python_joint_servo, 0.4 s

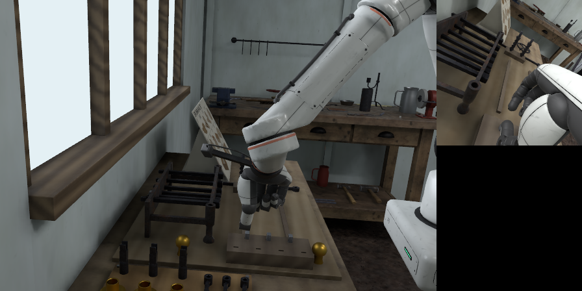R joints -26 24 115 -65 79 125, 528 55 82, 10 -9 -99, -5 -99 9, 9, tips 24 45 154, 25 89 157, 9 62 105, -14 57 94, -31 55 84. Torso joints 511. Base. Camera 476 891 481, 15 -96 -26, -98 -17 5
arm.servo_j([-0.460, 0.410, 2.012, -1.140, 1.385, 2.176])
arm.gripper.move(0.009)
arm.move_thumb(0.024, 0.045, 0.154)
arm.move_index(0.025, 0.089, 0.157)
arm.move_middle(0.009, 0.062, 0.105)
arm.move_ring(-0.014, 0.057, 0.094)
arm.move_little(-0.031, 0.055, 0.084)
torso.move(0.511)
base.move(0.000, 0.000, 0.000)

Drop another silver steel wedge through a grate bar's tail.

arm.servo_j([-0.468, 0.430, 2.027, -1.126, 1.360, 2.202])
arm.move_little(-0.030, 0.055, 0.085)
